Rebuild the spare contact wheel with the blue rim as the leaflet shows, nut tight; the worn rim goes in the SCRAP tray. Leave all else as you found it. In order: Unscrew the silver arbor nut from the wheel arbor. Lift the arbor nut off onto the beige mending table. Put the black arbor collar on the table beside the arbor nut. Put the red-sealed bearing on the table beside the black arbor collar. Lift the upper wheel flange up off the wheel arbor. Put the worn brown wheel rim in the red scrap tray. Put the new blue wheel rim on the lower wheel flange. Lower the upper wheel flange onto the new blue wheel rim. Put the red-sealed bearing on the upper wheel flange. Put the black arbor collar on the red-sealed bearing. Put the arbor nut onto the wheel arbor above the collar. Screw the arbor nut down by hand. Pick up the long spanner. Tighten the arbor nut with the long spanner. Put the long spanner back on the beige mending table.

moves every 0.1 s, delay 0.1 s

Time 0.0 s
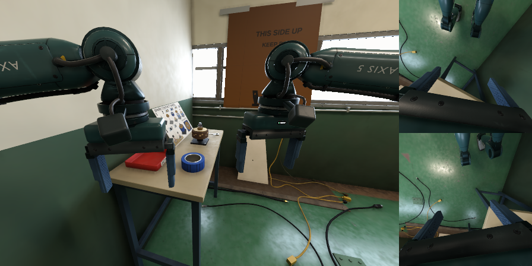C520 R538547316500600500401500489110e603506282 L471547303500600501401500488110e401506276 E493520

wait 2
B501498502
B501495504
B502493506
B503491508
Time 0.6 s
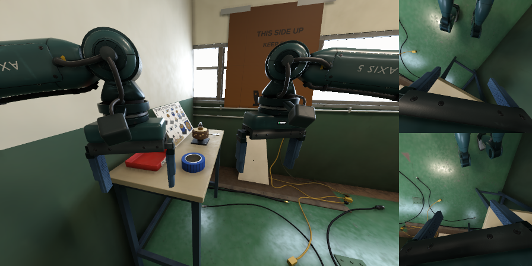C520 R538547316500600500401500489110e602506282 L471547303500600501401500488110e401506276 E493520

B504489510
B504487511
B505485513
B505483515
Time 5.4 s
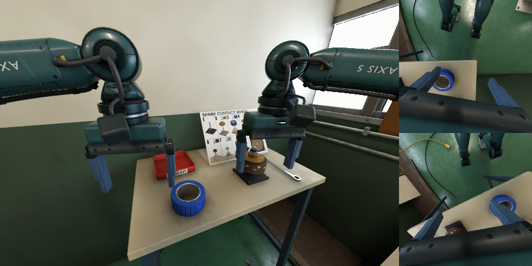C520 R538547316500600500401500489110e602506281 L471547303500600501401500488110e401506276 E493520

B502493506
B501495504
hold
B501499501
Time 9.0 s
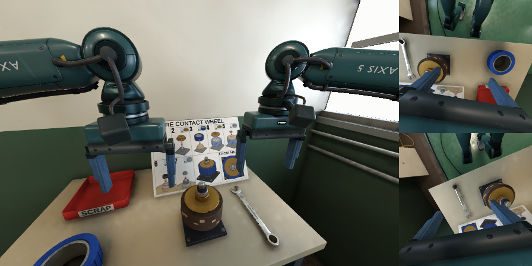C520 R538547316500600500401500489110e603506282 L471547303500600501401500488110e402506276 E493520

E530542
E548566
E554575
E544560
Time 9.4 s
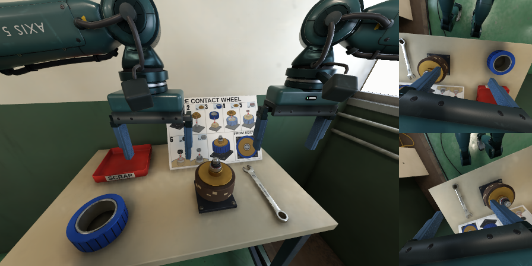C531 R550542311500600500400500502110e609501268 L481543306500600501400500502110e409502289 E501531

hold
hold
hold
hold
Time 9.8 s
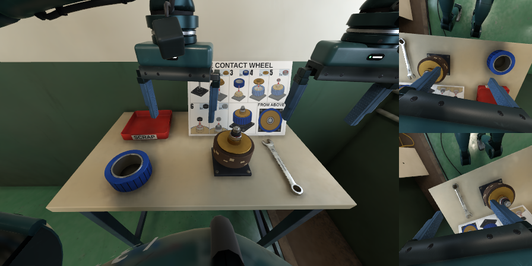C540 R559539305500600500401500514110e613498256 L491539309500600501401500514110e417498301 E508540

hold
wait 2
R501503502500507500460 L494504505500502500460
R502506505500515500460 L486508510500504500460
R503509508500523500460 L477513516500506500460
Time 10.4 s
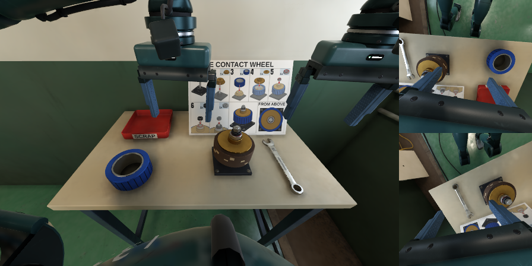C540 R560540306500600500402500522100e613498256 L489540311500600501401500516100e416499301 E508540

R505511510500529500460e498497500 L472516520500507500460
R505512511500532500460e497496500 L468518523499508500460
R505512511500534500462e497497501 L467519524499509501460
R505513511500535500500e497498502 L469518522500508501465
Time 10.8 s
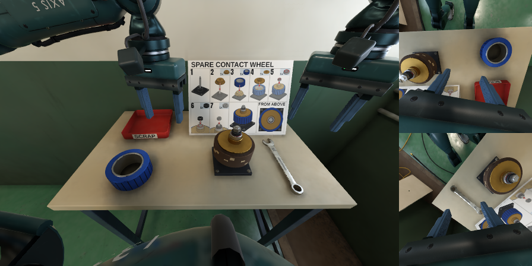C540 R562545310500600500422500562064e612497256 L476548320501600500404501527064e406507301 E508540

R506513511501535500500e497498502 L473515520501507500500
R505512511501534499500e496497503 L480511515500506500500
R505512511500534500500e495497504 L487507510500504500500
R505513512500534500500e499503506 L494504505
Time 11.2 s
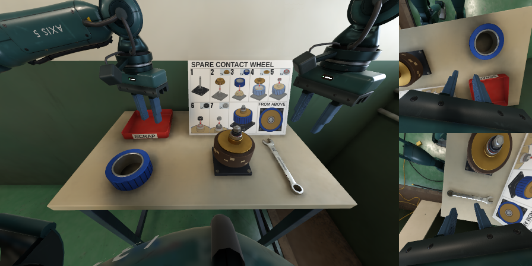C540 R564550315500600500464500593040e611496257 L466554328500600500407501537034e398514299 E508540

R505513511501534500500e501507508
R505513511501535500500e500505507
R505513511500535500500e501508508
R505513511500534500500
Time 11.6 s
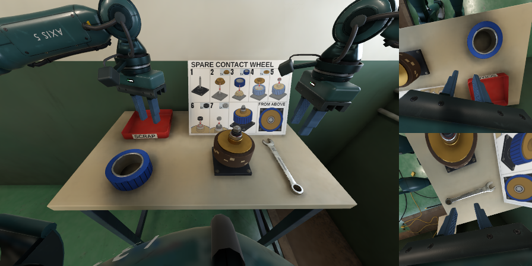C540 R566557321500600500524500597040e611499261 L465554329500600500407500538034e397515299 E508540

R506513512500534500500
R505512511500535500500e500507508
R504512511501535500500e501509508
R505513511501534500500e501509508 L500500500
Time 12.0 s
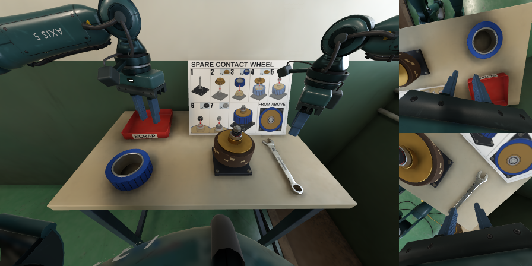C540 R568562325500600499565500576040e610500264 L465554329500600500407500538034e397515299 E508540

R505514511500534500500e501509508
R505521510500535500500e501510508
R504529508500534500500e503515509
R502537505500528500500e504517509
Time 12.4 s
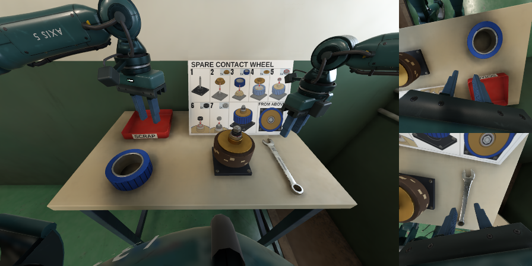C540 R570570330500600499595500532040e610505268 L465554329500600500407500538034e397515299 E508540

R501541502501522500500e505519508
R500533500501516500500e505520507
R499521500500510500500
R500510500
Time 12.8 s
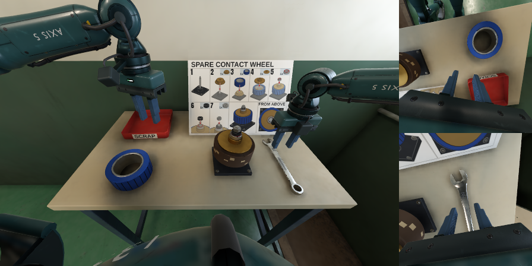C540 R571585331500600500600500502040e612513271 L465554329500600500407500538034e397515299 E508540

R500503500
hold
hold
R499507496
R498514493500501500500
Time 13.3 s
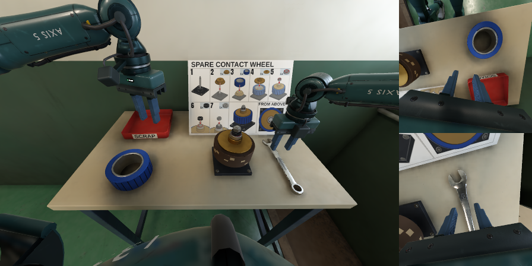C540 R571587331500600500600500500040e613514272 L465554329500600500407500538034e397515299 E508540

R499517494
R499517497
R499514499
R500510499
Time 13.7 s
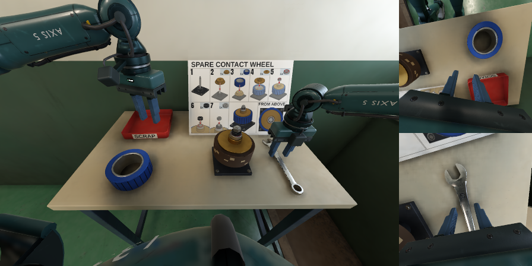C540 R570594329500600500600500499040e613517272 L465554329500600500407500538034e397515299 E508540

R500507500
R500506500
R500507500500500500500
hold
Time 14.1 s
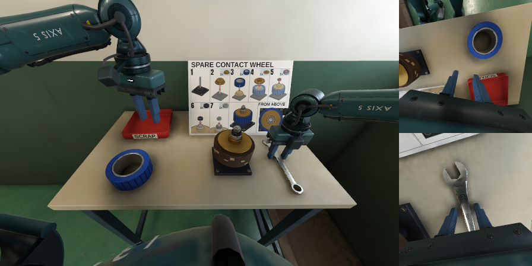C540 R570596329500600500600500499039e614518273 L465554329500600500407500538034e397515299 E508540

hold
R500503500
R500500500500500500461
R500499500
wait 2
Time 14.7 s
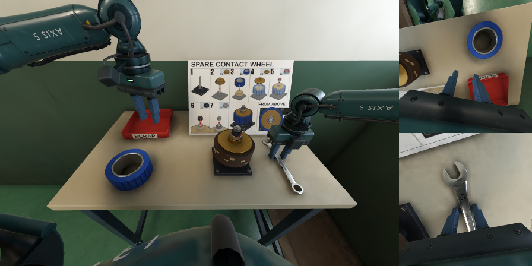C540 R570596329500600500600500499027e614518273 L465554329500600500407500538034e397515299 E508540

hold
hold
hold
hold
R500490500
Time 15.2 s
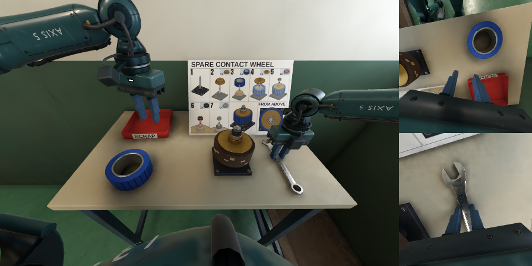C540 R570596329500600500600500499020e614518273 L465554329500600500407500538034e397515299 E508540

R500478500
R500466500
R500458500500499500500
R496453499500495500500e496481493
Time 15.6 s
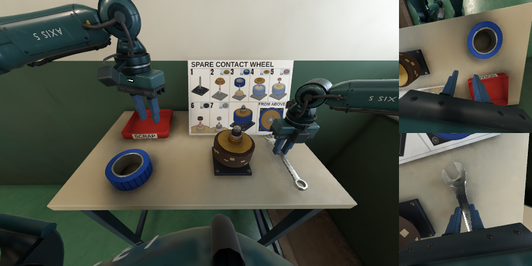C540 R570587329500600500600500499020e614515271 L465554329500600500407500538034e397515299 E508540

R491453498499488500500e493480495
R484457496499479499500
R480463494500472500500
R478467493500469500500
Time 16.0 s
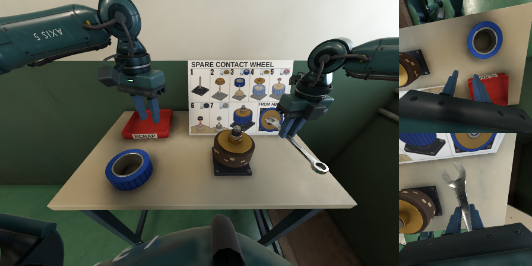C540 R565565327500600500597500524020e611506269 L465554328500600500407500538034e397515299 E508540

R476470492500469500500
R471479491500473500500
R468489490500479500500
R473497491500486500500
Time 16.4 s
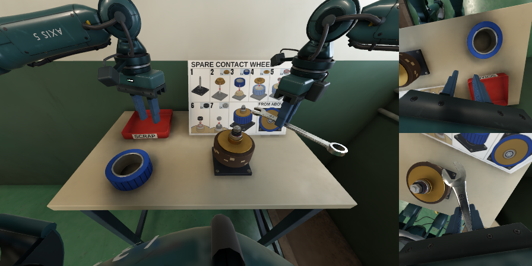C540 R555554324500600500580500560020e607503270 L465554329500600500407500538034e397515299 E508540

R482501494499493500500e492495504
R491502497499498501500
hold
R500500500500500500500
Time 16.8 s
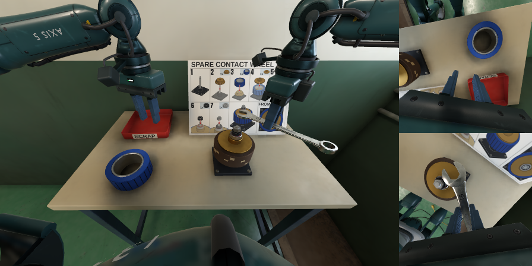C540 R547554321500600500571500570020e603501273 L465554329500600500407500538034e397515299 E508540

hold
R500500499
R501500491
R502501481
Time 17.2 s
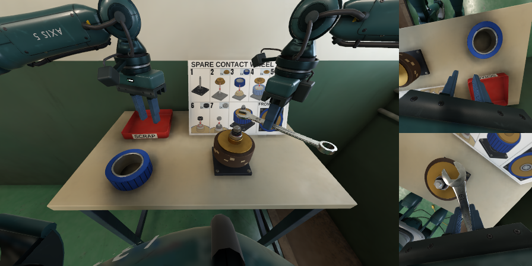C540 R547554321500600500571500571020e603501273 L465554329500600500407500538034e397515299 E508540

R502502473500501500500
R502503471
R501508479
R500512489
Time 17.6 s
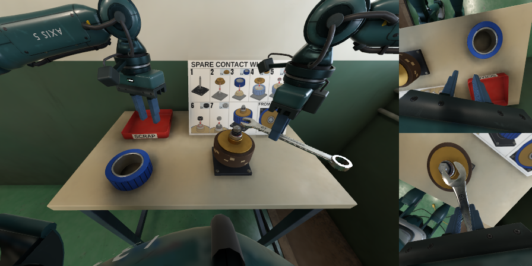C540 R547556309500600500571500570020e609502267 L465554329500600500407500538034e397515299 E508540

R498511497
R496506501
hold
hold
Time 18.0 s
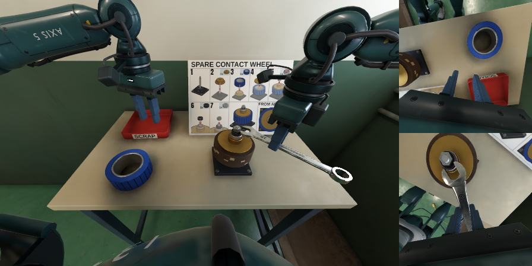C540 R547560308500600500571500570020e609503268 L465554329500600500407500538034e397515299 E508540

hold
R499500500500501500500
R498500501
R497500501
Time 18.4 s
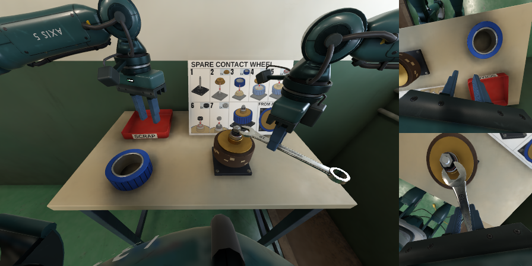C540 R546560308500600500572500569020e609503268 L465554329500600500407500538034e397515299 E508540

R497499501
R498499501
R498499502
hold
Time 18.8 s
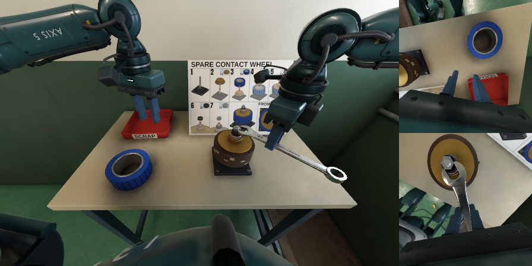C540 R545560309500600500572500569020e608503269 L465554329500600500407500538034e397515299 E508540

R500500501
R500500501
R500499502
R498499502e498496499
R496499502
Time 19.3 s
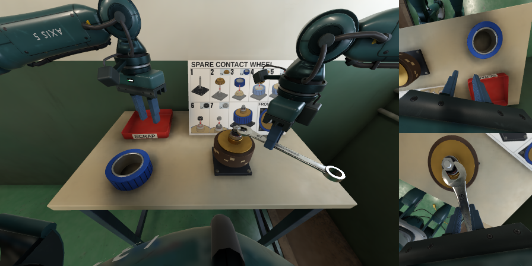C540 R545560309500600499572500570020e607502269 L465554329500600500407500538034e397515299 E508540

R495499503501501500500
R495500503
R496500503
R496499503
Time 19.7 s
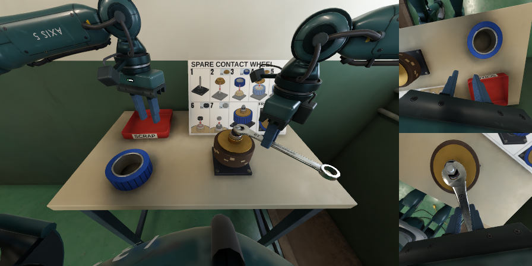C540 R543560310500600500572500569020e606501270 L465554329500600500407500538034e397515299 E508540

R496499503
R497500502
hold
hold
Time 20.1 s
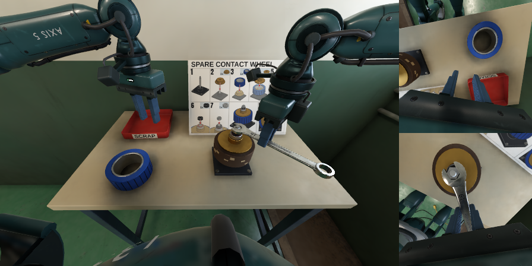C540 R541560311500600500572500569020e604501272 L465554329500600500407500538034e397515299 E508540

hold
R500500502500498500500
R501500503500496500500
R502499504500494500500
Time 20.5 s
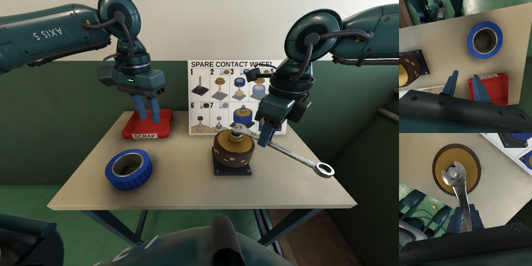C540 R542560312500600500571500571020e604501272 L465554329500600500407500538034e397515299 E508540

R502499505500493501500
R503499506501491500500
R505499509501489500500
R505499510501487500500
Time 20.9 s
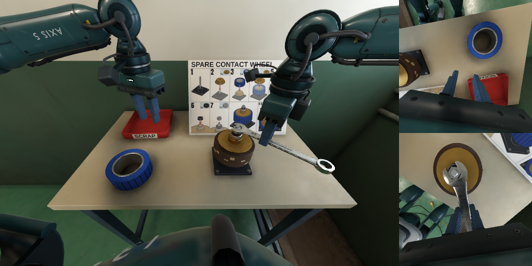C540 R543560313500600499563501578020e605503272 L465554329500600500407500538034e397515299 E508540

R505499511501486500500
R505499512501484500500
R505499513502483500500
R504499514502483500500
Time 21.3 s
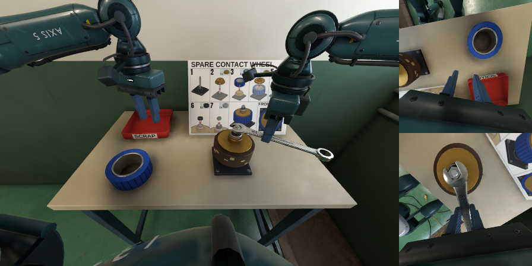C540 R545560316500600499545501589020e606505274 L465554329500600500407500538034e397515299 E508540

R503499513501483500500e499502503
R502499513501484500500e497501504
R501499512501485500500e498503504
R500500510501487501500e498503504
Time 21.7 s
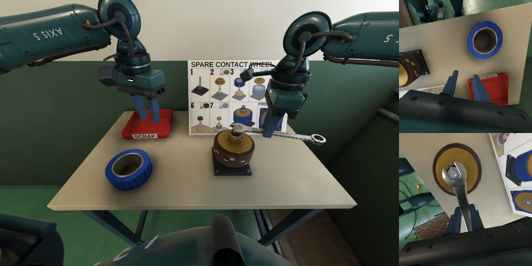C540 R546560321500600499522500598020e605507275 L465554329500600500407500538034e397515299 E508540

R499500508501489501500
R499499505
R498499502500498500500
hold
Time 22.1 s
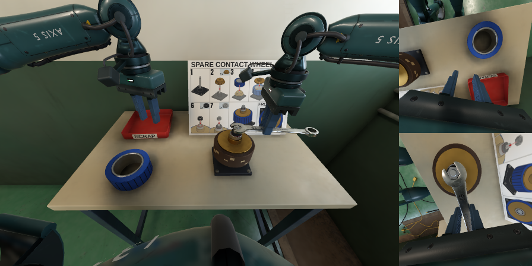C540 R547560324500600500509500600020e604508277 L465554329500600500407500538034e397515299 E508540

hold
R506499502
R514498503
R519492504
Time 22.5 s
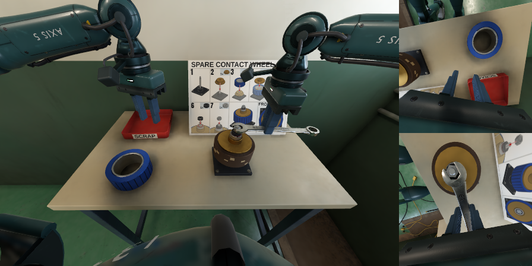C540 R549560324500600500508500600020e605508276 L465554329500600500407500538034e397515299 E508540

R519486504500503500500
R515486503501512500500
R512492502501522500500
R512502502500529499500
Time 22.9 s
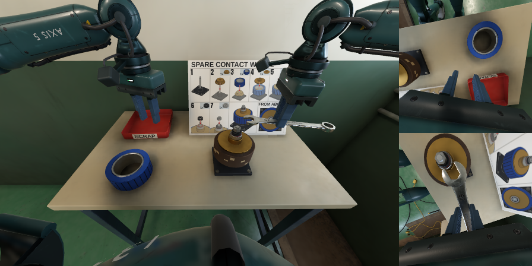C540 R556555326499600501521500598020e608508273 L465554329500600500407500538034e397515299 E508540

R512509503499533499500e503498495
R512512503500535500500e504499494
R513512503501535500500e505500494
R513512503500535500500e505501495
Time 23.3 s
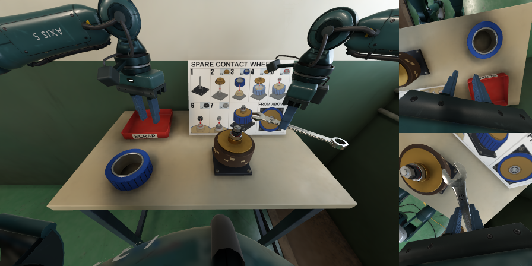C540 R561559327500600500567500574020e610507271 L465554329500600500407500538034e397515299 E508540

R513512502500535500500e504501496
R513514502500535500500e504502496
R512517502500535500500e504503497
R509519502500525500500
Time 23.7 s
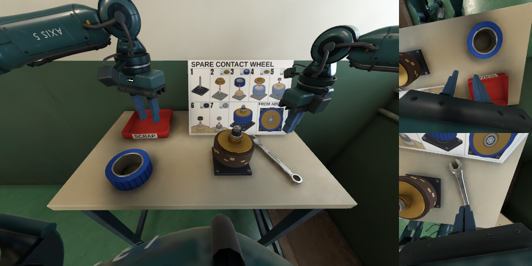C540 R567565328500600500596500529000e612508269 L465554329500600500407500538034e397515299 E508540

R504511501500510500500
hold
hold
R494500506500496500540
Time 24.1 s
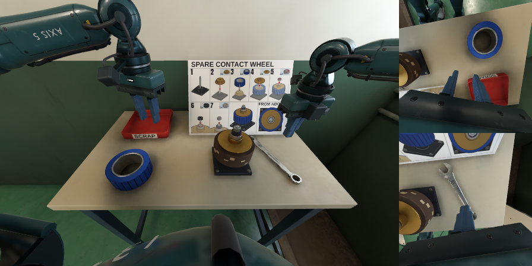C540 R569569329500600500599500514000e613509268 L465554329500600500407500538034e397515299 E508540

R489502514500491500500
R484509520500487500500
R482516521500486500500
R488525514500490500500
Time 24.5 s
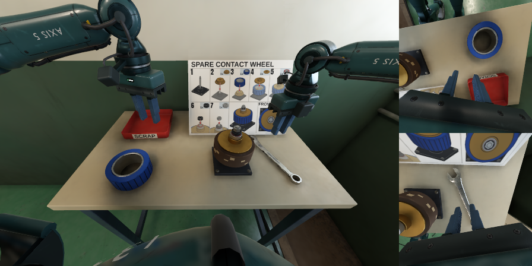C540 R563572335500600500596500528025e609510274 L465554329500600500407500538034e397515299 E508540

R496531505500495500500
R500526500
R500517499
R500508499
